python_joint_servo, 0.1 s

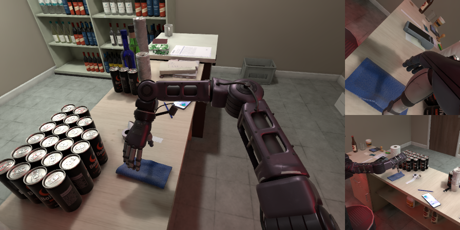R joints -40 108 38 86 140 -78 -78, 425 -350 82, 0 0 -100, 16 99 0, 81, tips 12 -10 103, 18 89 104, 3 88 106, -10 90 102, -24 87 86. Torso joints 464. Camera 247 -12 536, 19 -76 -62, -97 -22 -2
arm.servo_j([-0.702, 1.877, 0.668, 1.504, 2.438, -1.366, -1.367])
arm.gripper.move(0.081)
arm.move_thumb(0.012, -0.010, 0.103)
arm.move_index(0.018, 0.089, 0.104)
arm.move_middle(0.003, 0.088, 0.106)
arm.move_ring(-0.010, 0.090, 0.102)
arm.move_little(-0.024, 0.087, 0.086)
torso.move(0.464)

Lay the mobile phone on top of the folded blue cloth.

arm.servo_j([-0.630, 1.832, 0.651, 1.487, 2.389, -1.372, -1.258])
arm.move_thumb(0.012, -0.011, 0.103)
arm.move_middle(0.003, 0.089, 0.106)
